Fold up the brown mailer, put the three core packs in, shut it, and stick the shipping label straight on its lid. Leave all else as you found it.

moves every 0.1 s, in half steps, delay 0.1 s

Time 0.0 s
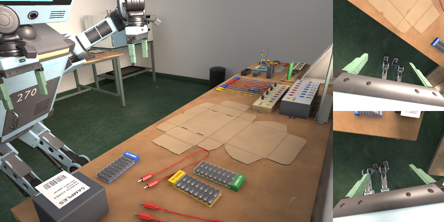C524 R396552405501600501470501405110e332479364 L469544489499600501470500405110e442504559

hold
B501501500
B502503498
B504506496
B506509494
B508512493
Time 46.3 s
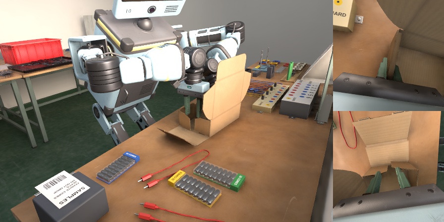C524 R521588448503600500421502561034e452537412 L563607487536587467433500426010e587528561

R484476464499462489500
R474496457499464489495
R468504455499464489500
R467506456499462489496 L503520497
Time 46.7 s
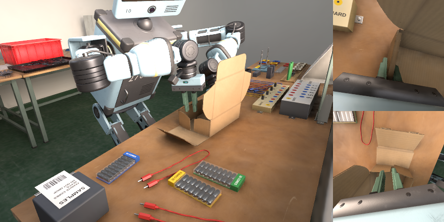C524 R517582441512599500408511537020e441536408 L563607487536587467433500426010e587528561

R468506458499462489500
R468508458499464489496e433508491
R468508458501464490500e433504494
R467506459500462492497
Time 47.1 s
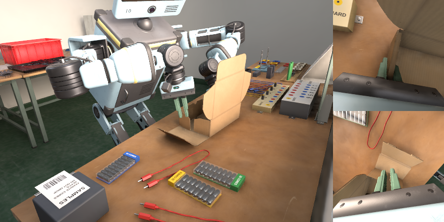C524 R510583432521598504403520510012e426538405 L563607487536587467433500426010e587528561

R467504459498462490500
R467506459499462489500
R467508459499464489500
R467508459499464489492
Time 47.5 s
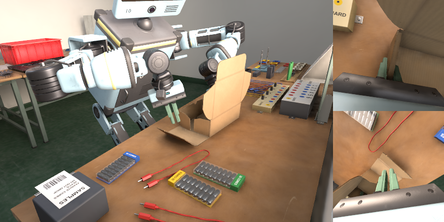C524 R503584425526596508405527486008e412540405 L563607487536587467433500426010e587528561

R473516465499462489500
R479528473499462489500
R491548486499462489500
R498564496499462489500
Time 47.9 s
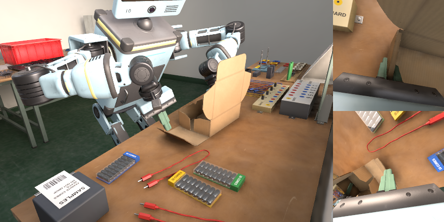C524 R496587416532593516417536458000e402543407 L563607487536587467433500426010e587528561

R503572503498464490500
R506570508498466490500
R522550523500478494500e521516497
R539526538e538506494
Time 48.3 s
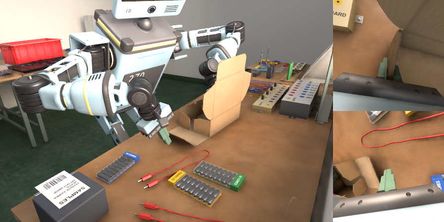C524 R496599416534591523432541439000e401549408 L563607487536587467433500426010e587528561

R548516543
R546518544
R539516538
R531508531
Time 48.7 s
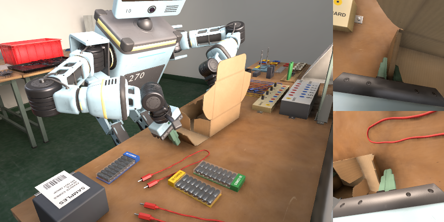C524 R505606426534591525437542435000e410551406 L563607487536587467433500426010e587528561

R521500519
R513492509
R513478512
R518466516500500497500
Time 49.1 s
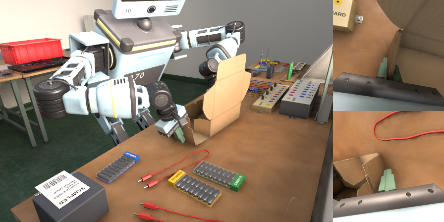C524 R509606429533591524436541435000e415552406 L563607487536587467433500426010e587528561

R522460520500500494500
R525460526500500494514
R527464527498502493500
R527470527498502493531
